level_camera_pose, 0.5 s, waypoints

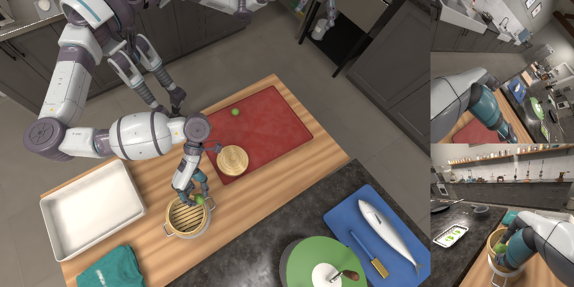R -57 754 110, 34 82 -47, -78 -2 -62, 15, tips 22 34 153, 23 82 154, 9 56 79. L 381 566 761, -28 32 -91, -94 -29 19, 119, tips 21 14 152, 30 -130 154, 6 -130 154. Base. Camera 996, 0 92 38, 100 0 0
R486689277534582453422498438015t500500500i500500500m500500500 L595642440472532409406471519119t500500500i500500500m500500500 B500500500

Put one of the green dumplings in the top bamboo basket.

R478692260530581450416497445000t501507499i501493498
